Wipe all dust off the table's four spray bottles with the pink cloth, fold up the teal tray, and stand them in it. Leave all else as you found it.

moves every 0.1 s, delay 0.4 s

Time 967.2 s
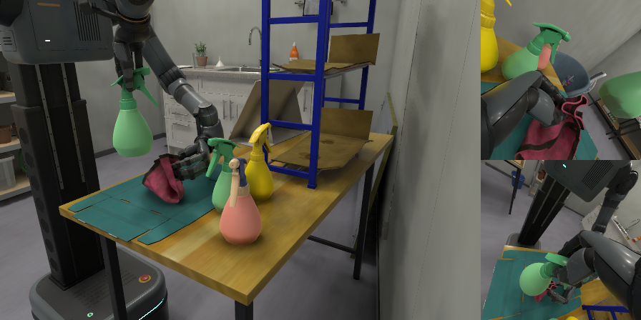C519 R434521444500600500457499590011t518531623i525559624m506557625r487554621e363472405 L454577457424522439436488576001t513470623i523453623m506452625r488455620e432535578

R479541478513500488500e465517497 L495503504501498502500
R480548479513500488500e470521500 L496503504501498502500
R481552480513500489500e477524503 L496503504500497502500
R484546484510500491500 L496503503
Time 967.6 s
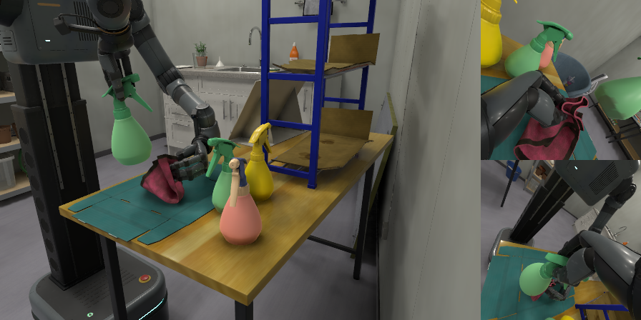C519 R428529437514598516457492590011t518531623i525559624m506557625r487554621e347478401 L452578458426520436433486573001t513470623i523453623m506452625r488455620e429536580

R488536488507500493500 L495502503500498501500
R492525493505500495500 L496502504500497502500
R495517496503500496500 L496503504500497502500
R497511498 L496503504500498502500
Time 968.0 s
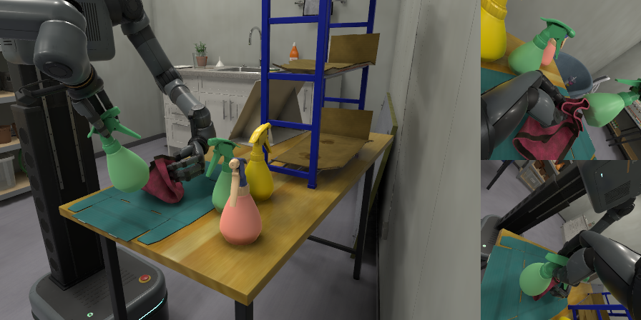C519 R421547430529590533454483587011t518531623i525559624m506557625r487554621e338485401 L450580460427518434431484571001t513470623i523454623m506452625r488455620e428536582

R499509499 L494503502500498501500
R500507500 L491507497
R500505501 L488511490
R500505501 L487509486
